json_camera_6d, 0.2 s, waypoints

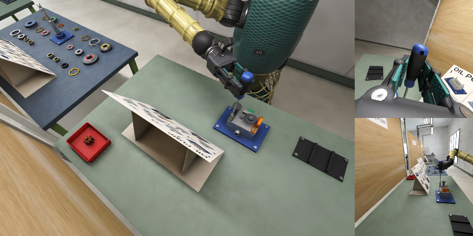R 201 -101 524, 43 77 -47, -90 40 -17, 32. Base. Camera 674, -8 -52 -85
{"arm": {"position": [0.201, -0.101, 0.524], "rotation": [-0.055, -0.494, -0.868, -0.899, 0.403, -0.173], "gripper": 0.032}, "base": [0.000, 0.000, 0.000]}

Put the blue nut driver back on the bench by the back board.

{"arm": {"position": [0.190, -0.120, 0.521], "rotation": [0.010, -0.497, -0.868, -0.877, 0.413, -0.247], "gripper": 0.000}, "base": [0.000, 0.000, 0.000]}
